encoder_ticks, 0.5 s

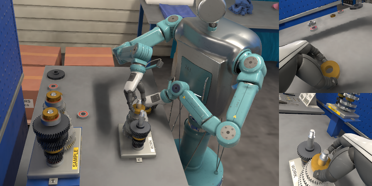R joints 77 13 -56 103 45 -84 70, 543 57 165, -7 41 -91, 99 17 0, 29, tips 16 16 124, 16 75 125, 6 45 63. L joints 57 24 -75 126 24 -74 78, 389 -57 15, -14 -40 -91, -94 34 0, 28, tips 15 -16 124, 16 -75 125, 6 -44 72. Torso joints 218. Base. Camera 1165 768 879, -54 -62 -57, -79 61 10
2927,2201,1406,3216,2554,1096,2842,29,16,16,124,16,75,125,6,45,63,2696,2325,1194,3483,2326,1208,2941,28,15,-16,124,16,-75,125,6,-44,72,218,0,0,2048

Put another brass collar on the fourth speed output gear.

2912,2205,1399,3217,2541,1109,2841,31,16,14,124,16,77,125,6,44,63,2725,2338,1228,3516,2377,1175,2937,12,18,-47,116,19,-44,115,6,-44,66,218,0,0,2048
